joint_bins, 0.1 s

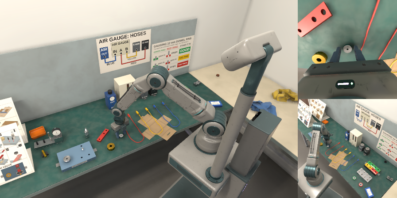R joints -27 51 2 95 -3 34 32, 538 259 822, -1 0 -100, -2 -100 0, 43. Torso joints 560. Base. Camera -251 816 1908, 54 -55 -63, -70 -72 3

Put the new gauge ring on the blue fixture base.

128 128 128 128 128 128 128 99 128 128 128 128
